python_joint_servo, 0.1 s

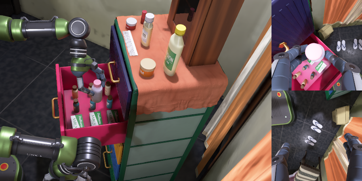R joints 0 39 37 0 -116 0, 600 -221 945, 0 0 -100, 100 0 0, 126, tips 0 -75 146, 12 74 147, -12 74 147. L joints 2 23 73 44 -96 42, 673 131 1024, 49 -24 -84, -60 -79 -12, 34, tips 0 26 145, 12 -26 146, -12 -25 146. Torso joints 816. Camera 714 -589 1912, 10 63 -77, 99 -2 11
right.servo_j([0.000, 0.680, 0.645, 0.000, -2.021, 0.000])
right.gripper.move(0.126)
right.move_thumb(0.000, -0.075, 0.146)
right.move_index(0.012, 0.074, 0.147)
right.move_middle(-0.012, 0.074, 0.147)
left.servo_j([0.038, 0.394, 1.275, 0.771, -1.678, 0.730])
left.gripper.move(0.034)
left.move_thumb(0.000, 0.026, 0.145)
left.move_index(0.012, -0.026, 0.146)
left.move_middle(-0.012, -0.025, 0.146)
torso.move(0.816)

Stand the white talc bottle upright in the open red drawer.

right.servo_j([0.000, 0.680, 0.643, 0.000, -2.020, 0.000])
left.servo_j([0.027, 0.419, 1.054, 0.757, -1.603, 0.526])
left.gripper.move(0.019)
left.move_thumb(0.000, 0.014, 0.141)
left.move_index(0.012, -0.015, 0.144)
left.move_middle(-0.012, -0.015, 0.144)
